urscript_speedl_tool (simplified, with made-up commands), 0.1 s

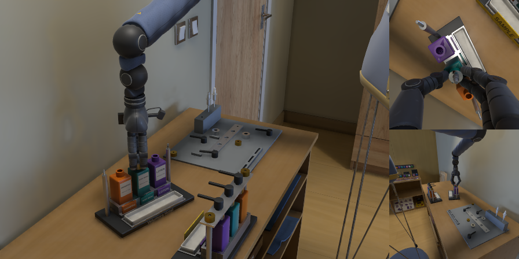R -165 682 1216, 0 100 0, 16 0 -99, 24, tips 0 -23 177, 15 23 178, -15 24 179. Base. Camera 841, 0 43 90, 100 -1 0

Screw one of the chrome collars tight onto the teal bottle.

speedl(in_tool([-0.001, -0.002, -0.003, 0.08, 0.02, 0.31]), a=5)
rq_move(243)
set_thumb([0.000, 0.093, -0.028])
set_index([0.000, -0.068, -0.020])
set_middle([0.000, -0.061, -0.020])
set_base([0.000, 0.000, 0.00])
